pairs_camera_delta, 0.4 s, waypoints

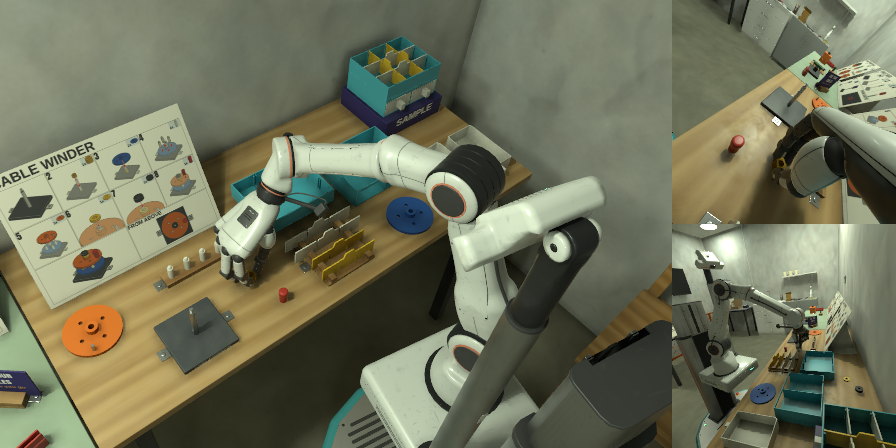R -190 109 1340, -7 64 76, -71 50 -49, 12, tips 20 49 176, 34 82 178, 9 82 178, -14 57 88, -30 57 80. Base. Camera 1913, 7 -64 -77

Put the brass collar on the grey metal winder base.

position x=-1 y=-3 z=-8 rotation rx=+0.6 ry=-0.6 rz=+0.5 grip=-12 thumb thumb_x=+4 thumb_y=+17 thumb_z=-5 index index_x=-3 index_y=-11 index_z=-4 middle middle_x=+0 middle_y=-7 middle_z=-3 ring ring_x=+0 ring_y=+1 ring_z=-6 little little_x=+0 little_y=+2 little_z=-5 | base forward=+0 left=+0 turn_left=+0.0
